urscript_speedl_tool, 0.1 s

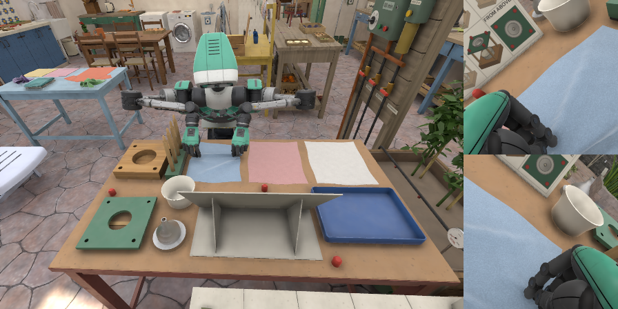R -190 662 811, 1 100 -2, -5 -2 -100, 0, tips 16 54 121, 27 50 124, 4 45 120, -10 40 65, -21 39 58. L -4 661 803, -7 100 0, 18 1 98, 0, tips 16 -50 116, 26 -47 125, 5 -39 118, -10 -43 54, -22 -43 49. Base. Camera 696, -2 63 77, 100 3 0

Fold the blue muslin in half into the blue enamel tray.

speedl(in_tool([0.000, 0.000, 0.000, 0.00, 0.00, 0.00]), a=5) # right
rq_move(255) # right
set_thumb([0.001, 0.016, -0.004]) # right
set_index([-0.004, -0.015, -0.010]) # right
set_middle([-0.002, -0.014, -0.009]) # right
set_ring([0.000, 0.000, 0.000]) # right
set_little([-0.003, 0.010, -0.004]) # right
speedl(in_tool([0.000, 0.000, 0.000, 0.00, 0.00, 0.00]), a=5) # left
rq_move(255) # left
set_thumb([0.000, 0.000, 0.000]) # left
set_index([0.000, 0.000, 0.000]) # left
set_middle([0.000, 0.000, 0.000]) # left
set_ring([0.001, 0.002, 0.011]) # left
set_little([0.003, 0.000, 0.010]) # left
set_base([0.000, 0.000, 0.00])
